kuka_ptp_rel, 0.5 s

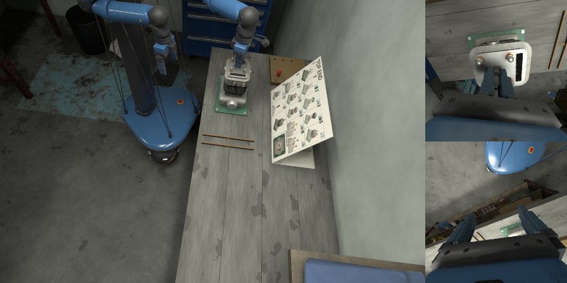R joints 3 -40 143 0 -98 -3, 217 -222 192, 10 0 -99, 0 100 0, 94. L joints -37 30 77 0 -107 -145, 502 -99 214, 0 0 -100, -3 -100 0, 15. Torso joints 835. Base. Camera 663 -1009 1046, -12 50 -86, 93 36 8

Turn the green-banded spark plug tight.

R: PTP_REL {A1 0.10, A2 -0.10, A3 0.04, A4 0.02, A5 0.09, A6 -0.09}
L: PTP_REL {A1 0.09, A2 -0.02, A3 0.23, A4 0.25, A5 -0.26, A6 -19.10}
L: GRIP(29.9)
